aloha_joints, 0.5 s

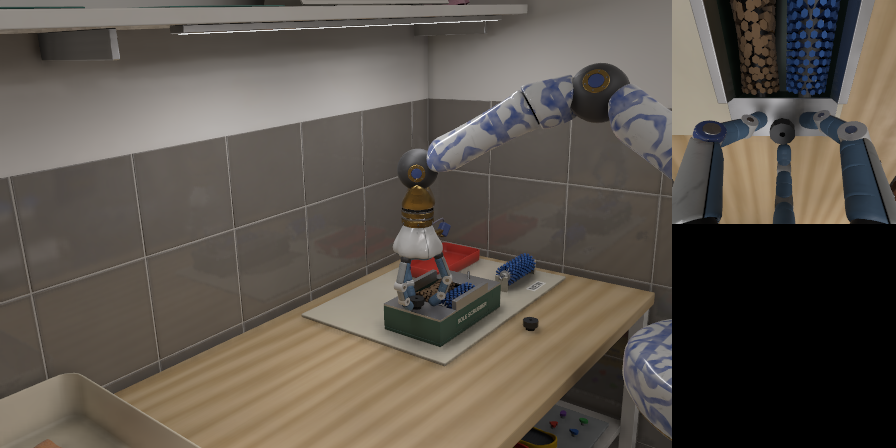R joints 12 53 41 79 -37 61 -118, 601 119 85, 1 0 -100, -89 45 0, 42, tips 0 -30 146, 25 14 146, -25 14 146. Torso joints 524. Base. Camera -128 1042 586, 69 -67 -28, -71 -70 -4
[0.210, 0.921, 0.716, 1.385, -0.638, 1.063, -2.064, 0.30, 0.000, -0.030, 0.146, 0.025, 0.014, 0.146, -0.025, 0.014, 0.146, 0.524, 0.000, 0.000, 0.000]

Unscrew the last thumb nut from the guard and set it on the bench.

[0.070, 0.848, 0.460, 1.386, -0.399, 0.990, -1.028, 0.31, 0.000, -0.030, 0.146, 0.026, 0.015, 0.146, -0.026, 0.015, 0.146, 0.524, 0.000, 0.000, 0.000]
